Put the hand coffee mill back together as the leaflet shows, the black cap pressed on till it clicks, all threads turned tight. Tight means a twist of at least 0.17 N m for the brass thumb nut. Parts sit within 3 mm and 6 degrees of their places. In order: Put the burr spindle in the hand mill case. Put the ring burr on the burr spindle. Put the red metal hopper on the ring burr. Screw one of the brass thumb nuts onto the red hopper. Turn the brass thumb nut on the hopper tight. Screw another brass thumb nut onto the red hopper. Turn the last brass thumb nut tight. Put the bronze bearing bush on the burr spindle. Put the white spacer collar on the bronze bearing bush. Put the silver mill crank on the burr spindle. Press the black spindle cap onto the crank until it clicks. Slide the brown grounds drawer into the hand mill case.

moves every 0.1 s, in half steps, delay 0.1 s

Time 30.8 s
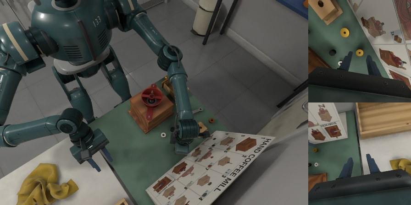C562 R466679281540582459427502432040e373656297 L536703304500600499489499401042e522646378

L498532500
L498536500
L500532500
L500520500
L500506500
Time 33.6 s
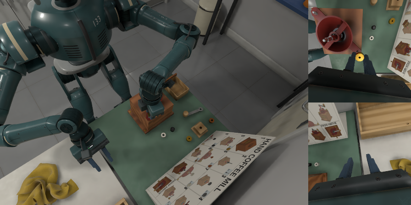C562 R466679281540582459427502432040e373656297 L505674329500600499546499411024e539633394

L500518500
hold
hold
hold
L500502500
L500506500
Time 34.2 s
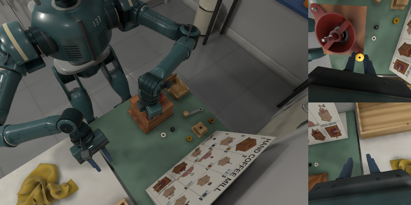C562 R466679281540582459427502432040e373656297 L504677330500600500546500411024e539634395

L500510500
L500512500
L500510500
L500508500
L500506500
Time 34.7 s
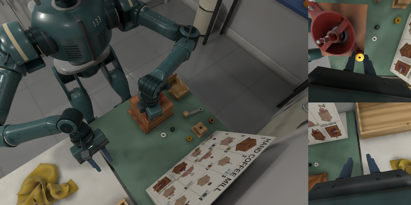C562 R466679281540582459427502432040e373656297 L504680330500600500546500411024e539635395

L500504500
hold
hold
L500504500500546500500
L500504500500594500500
L500504500500612500500
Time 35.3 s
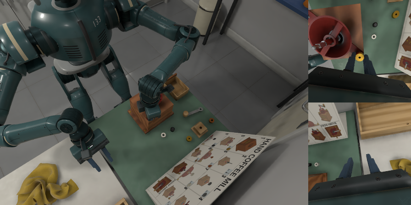C562 R466679281540582459427502432040e373656297 L504680330500600500524500403024e539636395

L500504500500612500500
L500504500500614500500
L500504500500614500500
L500504500500614500500
L500504500500614500500
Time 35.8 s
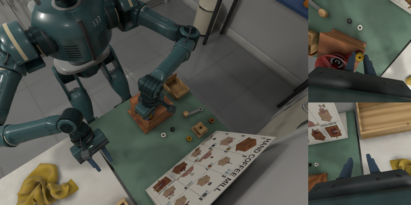C562 R466679281540582459427502432040e373656297 L504680330500600500428500431024e540636395

L500504500500614500500
L498504498500614500500
L498504498500614500500
L498504498500614500500
L498504500500614500500
